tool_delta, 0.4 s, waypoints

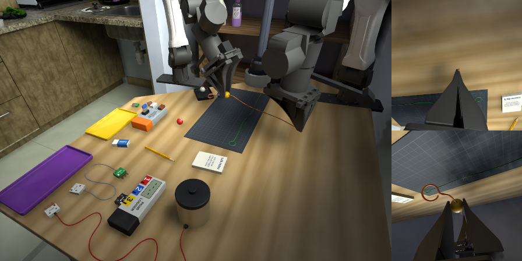R 69 328 611, 46 75 -48, 71 1 70, 19. L 229 333 438, -3 100 6, -74 2 -67, 0. Camera 411, -3 60 80, 100 4 0

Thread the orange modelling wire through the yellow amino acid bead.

R501499500485502482499 L506500499
